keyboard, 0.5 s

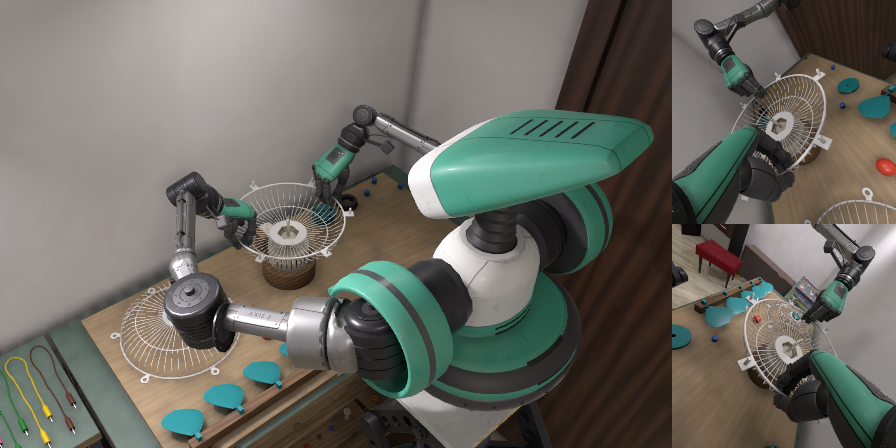R 27 972 1179, -1 100 0, -77 -1 -63, 0, tips 16 40 124, 23 54 125, 7 54 125, -10 43 56, -22 42 51. L -178 971 1014, 0 100 0, -77 0 -64, 0, tips 15 -38 124, 24 -52 125, 7 -52 124, -10 -43 56, -22 -42 51. Base. Camera 1159, 2 67 75, 100 -4 0

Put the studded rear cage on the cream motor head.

R> d1 f25 L> d1 f25 s1 q1
